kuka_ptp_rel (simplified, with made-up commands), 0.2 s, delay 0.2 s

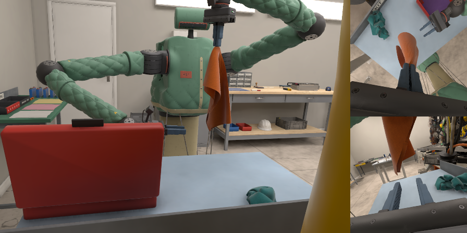R joints 78 68 -104 116 11 37 57, 651 -188 217, 11 99 -2, 99 -11 0, 34. L joints 112 22 -83 100 113 -100 25, 666 -72 558, 0 -1 -100, -83 -56 0, 2. Torso joints 757. Base. Camera 1623 -450 504, -95 23 -22, 22 97 4

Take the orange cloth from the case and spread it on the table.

R: PTP_REL {A1 0.99, A2 0.15, A3 -0.26, A4 0.43, A5 -0.49, A6 -1.33, A7 1.23}
L: PTP_REL {A1 -0.65, A2 -0.13, A3 0.90, A4 0.03, A5 -0.41, A6 -0.84, A7 -6.61}
L: GRIP(5.5)
